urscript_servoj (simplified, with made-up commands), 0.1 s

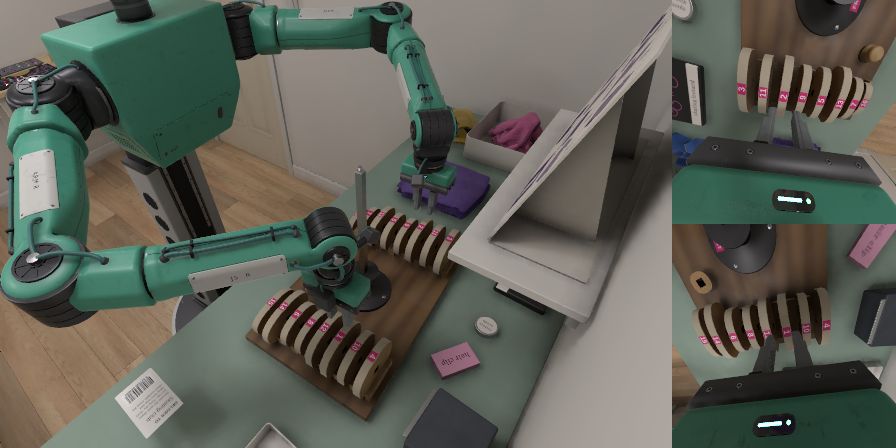R joints 78 32 -85 82 80 -87 -41, 671 -174 165, 0 1 -100, 100 1 0, 25. L joints 90 31 -103 82 92 -78 -40, 673 176 169, -1 1 -100, -100 0 1, 23. Torso joints 705. Base. Camera 931 -480 776, -46 57 -69, 82 57 -7
right: servoj([1.3619, 0.5598, -1.4749, 1.4357, 1.4017, -1.5194, -0.7070])
right: rq_move(197)
left: servoj([1.5738, 0.5404, -1.7983, 1.4235, 1.6031, -1.3601, -0.6925])
left: rq_move(202)
set_torso([0.705])
set_base([0.000, 0.000, 0.0000])

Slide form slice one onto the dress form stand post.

left: servoj([1.5627, 0.5430, -1.7974, 1.4259, 1.5975, -1.3486, -0.6903])
set_base([0.000, 0.000, -0.0001])
